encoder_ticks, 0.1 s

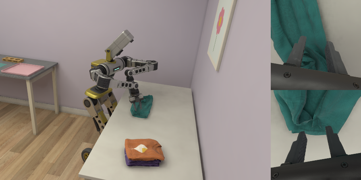R joints 104 43 -114 117 -101 64 -60, 433 -136 847, 25 8 -96, 65 73 23, 36. L joints 94 15 -96 132 -106 92 17, 293 15 871, 29 0 -96, -94 18 -29, 36. Torso joints 331. Base. Camera 1130 -1558 1735, -42 81 -41, 87 49 8
3229,2533,756,3382,899,2779,1362,36,3115,2216,955,3545,844,3091,2241,36,331,0,0,2048

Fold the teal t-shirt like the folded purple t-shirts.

3234,2538,755,3389,900,2782,1339,36,3117,2228,970,3527,871,3095,2248,36,331,0,0,2048
